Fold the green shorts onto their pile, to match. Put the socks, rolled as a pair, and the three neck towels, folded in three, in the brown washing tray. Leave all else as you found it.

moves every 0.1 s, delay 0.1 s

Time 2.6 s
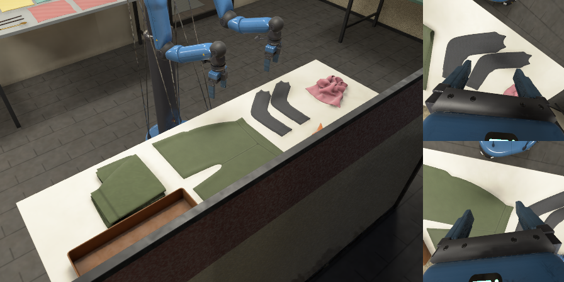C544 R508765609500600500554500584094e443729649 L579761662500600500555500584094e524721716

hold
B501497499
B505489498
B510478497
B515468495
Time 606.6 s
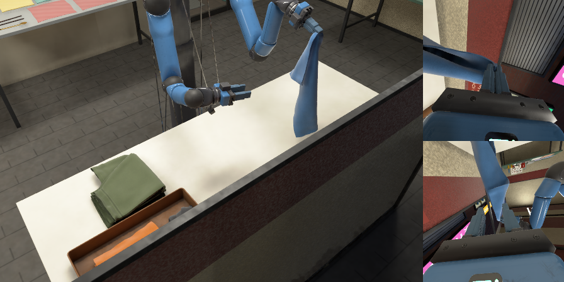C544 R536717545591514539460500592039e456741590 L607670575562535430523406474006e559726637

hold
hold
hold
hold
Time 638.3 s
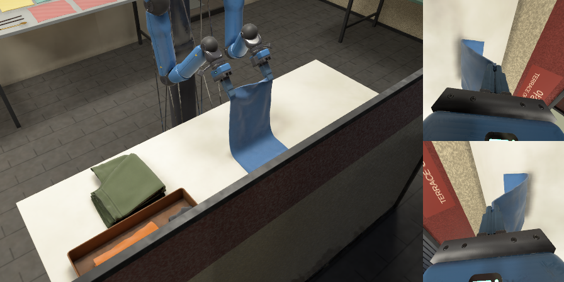C544 R521735560541573446456568558003e447748620 L566737593541574447544433441006e530748681

R482521524506500505500 L483521523505500504500
R483521523506500504500 L483520523506500504500
R483521522506500504500 L483520522506500504500
R483520522506500504500 L483520522505500504500
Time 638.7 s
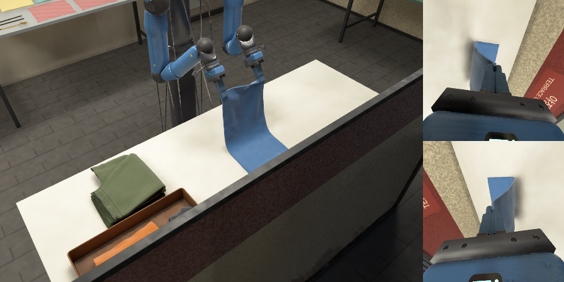C544 R514744571536580452452560564003e437748626 L559746603536580453548441436006e528748693

R484520522505500504500 L484520522505500504500
R485520522505500504500 L484519521506500504500
R485520521506500504500 L485518520505500504500
R485518520506500504500 L485517520505500504500
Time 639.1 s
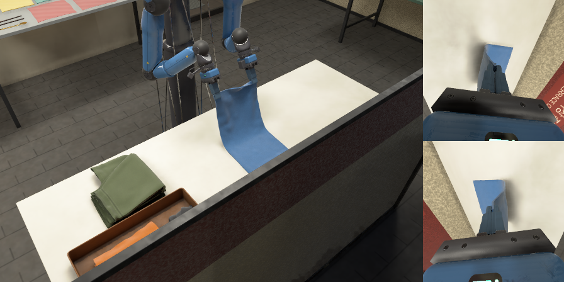C544 R506753581531585459448552568003e425746629 L551755613532586460551449431006e527747704

R485517520505500504500 L485516520505500504500
R485516519505500504500 L485516519505500504500
R485515518505500504500 L486516518505500504500
R485514518505500504500 L486515518505500504500
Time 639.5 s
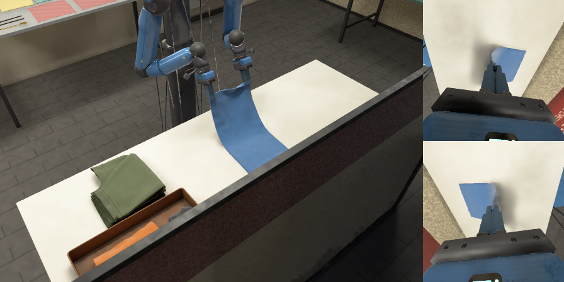C544 R500761589526590465446544572003e416744631 L545762621527590466554457428006e528745713

R487513518505499504500 L487513517505500504500
R488513517505499504500 L488513516505500504500
R488512515505500504500 L489512515505500504500
R489511514505500503500 L489511514504500504500
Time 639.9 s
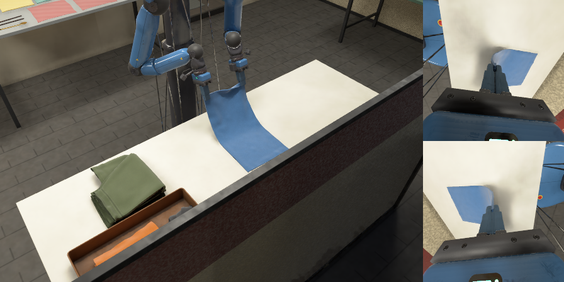C544 R494767597521594472443535574003e409741631 L539768629521594473556465425006e530743719

R490510513505500503500 L490510513504500503500
R491509512504500503500 L491510512504500503500
R492508511503500503500 L492509511504500503500
R492507510503500502500 L493507510503500502500
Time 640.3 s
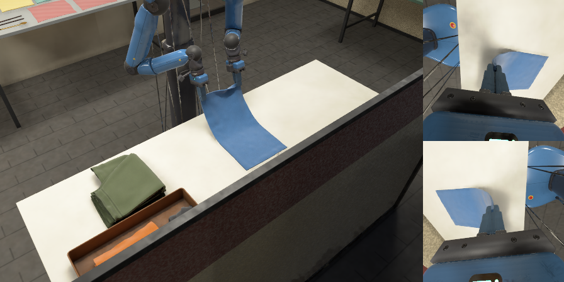C544 R489772603517596478442528576003e405740630 L535773635517596479558473423006e531741723

R495504506503500501500 L495504506
hold
hold
hold
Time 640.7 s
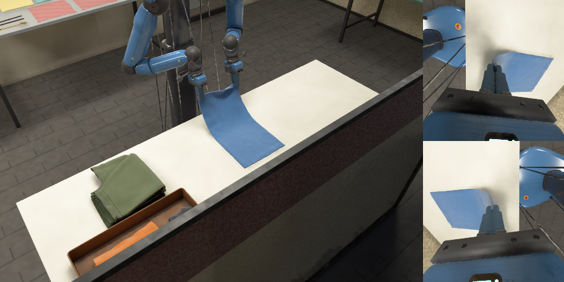C544 R487774605515597481441524577003e403739630 L533775637515597481558476423006e533740725

hold
R500500500
R500501501
hold
hold
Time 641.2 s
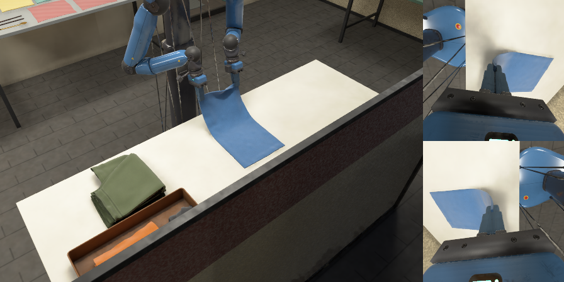C544 R487774606515597481441524577003e403739630 L533775637515597481558476423006e533740725

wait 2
R504500495501500501500 L503500496501500501500
R507500490502500502500 L505500492502500502500
R508501487503501503500 L507501488503501503500
R509503485504501503500 L509503487504501503500
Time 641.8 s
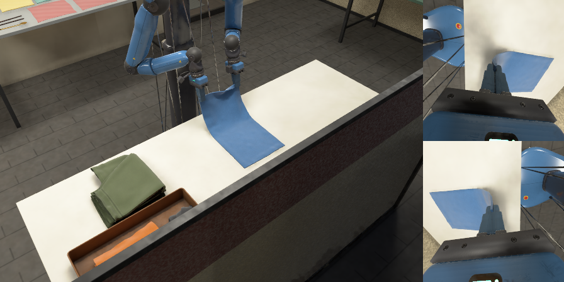C544 R489774604514597482441522577003e406740631 L534775636514597482559477422006e531741722

R511504484504500504500 L510503486504500503500
R512504482504500504500 L510504484504500503500
R513505481504500504500 L511505483505500504500
R513506480505500504500 L511506482505500504500
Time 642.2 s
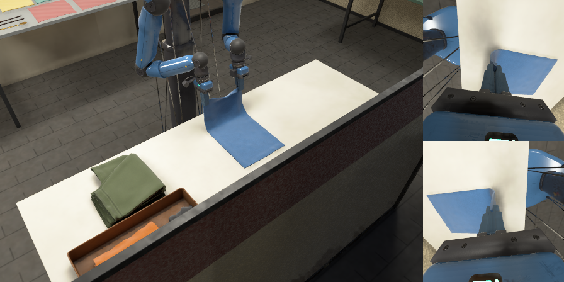C544 R493776596509599488440515579003e419744633 L538777629509599488559485421006e526745711

R514508478504500503500 L513508480504500503500
R515510477504500503500 L514511479504500503500
R515513478504500503500 L514513479504500503500
R515515478504500503500 L514514479503500502500
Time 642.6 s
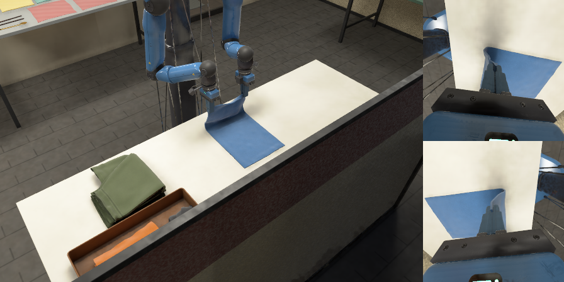C544 R500779587504600495440506580003e433747629 L543781621503600495560494420006e526747698

R514516479503500503500 L513515480503500502500
R513516480503500503500 L513516481504499503500
R513517480504500503500 L512517481504500503500
R513518481504500503500 L512518482504500503500
